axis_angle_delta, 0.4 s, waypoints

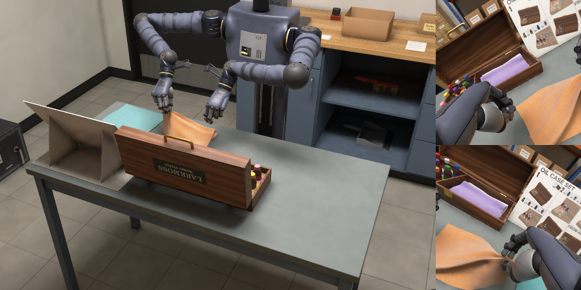R 451 -227 915, 2 18 -98, 100 8 4, 2, tips 16 41 122, 24 58 124, 7 58 124, -10 43 56, -22 42 51. L 434 -33 914, 5 -17 -98, -100 -8 -4, 0, tips 16 -49 121, 24 -56 124, 5 -55 123, -10 -43 56, -22 -42 51. Base. Camera 1839 814 1885, -72 -42 -56, -49 87 -1

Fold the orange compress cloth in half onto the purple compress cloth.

right position: 0.8 1.5 3.4; rotation: 0.09 0.63 0.77 0.1; gripper: 0.0; thumb: 0.1 1.2 -0.5; index: -0.1 -0.6 -0.2; middle: -0.1 -0.6 -0.3; ring: 0.0 -0.1 0.0; little: 0.0 0.0 0.0
left position: 0.9 1.5 3.4; rotation: 0.73 0.68 0.12 0.1; thumb: -0.1 0.6 0.4; index: 0.0 0.5 0.1; middle: 0.1 0.4 0.2; ring: 0.0 0.2 1.0; little: 0.1 0.3 0.9
base: 0.0 0.0 0.0
